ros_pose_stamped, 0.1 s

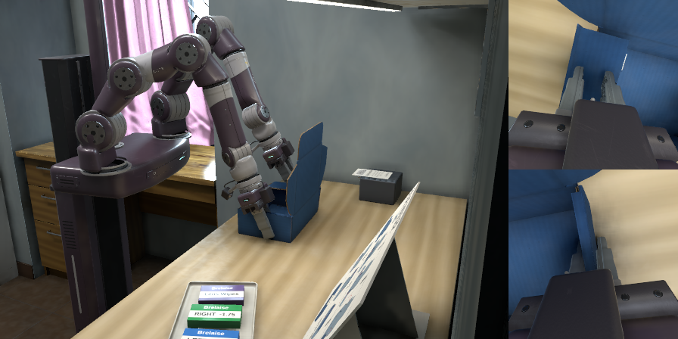R 492 -123 21, 41 -7 -91, -11 -99 2, 13. L 505 90 95, 47 12 -87, -3 -99 -16, 27. Base. Camera 797 -1186 535, -29 91 -30, 95 30 -2
right_pose: {position: {x: 0.4917, y: -0.1225, z: 0.0205}, orientation: {x: 0.976, y: -0.053, z: 0.210, w: 0.023}}
right_gripper: {position: 0.0132}
left_pose: {position: {x: 0.5050, y: 0.0898, z: 0.0949}, orientation: {x: -0.967, y: 0.034, z: -0.240, w: 0.072}}
left_gripper: {position: 0.0272}
base: {forward: 0.0000, left: 0.0000, turn_left: 0.000}

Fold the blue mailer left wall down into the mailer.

right_pose: {position: {x: 0.4901, y: -0.1238, z: 0.0185}, orientation: {x: 0.976, y: -0.051, z: 0.210, w: 0.036}}
right_gripper: {position: 0.0000}
left_pose: {position: {x: 0.5043, y: 0.0918, z: 0.0792}, orientation: {x: -0.963, y: 0.037, z: -0.262, w: 0.050}}
left_gripper: {position: 0.0544}
base: {forward: 0.0001, left: 0.0000, turn_left: 0.000}
